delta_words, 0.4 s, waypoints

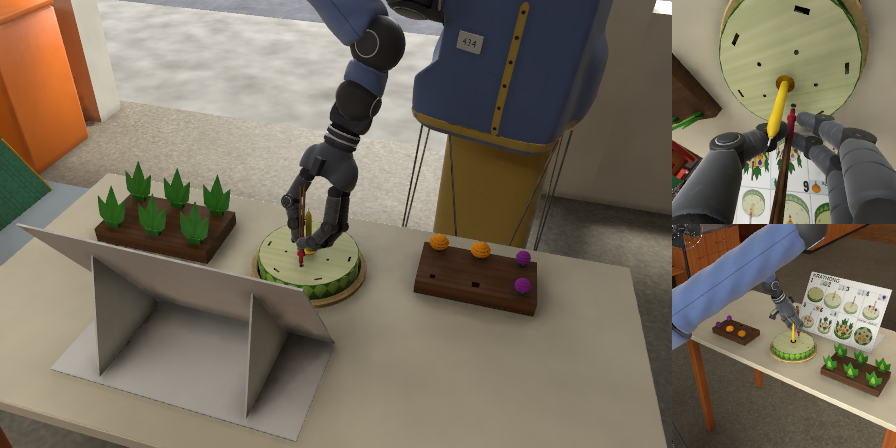R -50 636 808, -37 88 -30, 78 12 -61, 4, tips 0 -6 175, 15 25 178, -15 16 176. Base. Camera 1542, 1 60 80, 100 -2 0

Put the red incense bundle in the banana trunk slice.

R down 17 away 1 close 4t500517491i500500499m500480492 B500500500
